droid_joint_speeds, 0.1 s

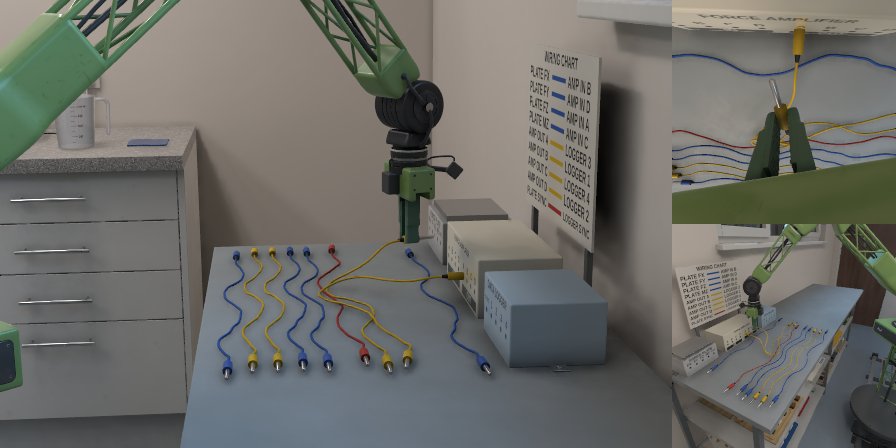R joints 10 46 94 0 39 14, 907 -146 96, 0 0 -100, -41 -91 0, 12. Torso joints 658. Base. Camera -433 -1349 538, 68 70 -22, 72 -70 -1

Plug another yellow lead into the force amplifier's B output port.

[0.20, 0.18, 0.02, 0.02, -0.24, 0.62, 1.00, 0.001, 0.000, 0.000, 0.00]
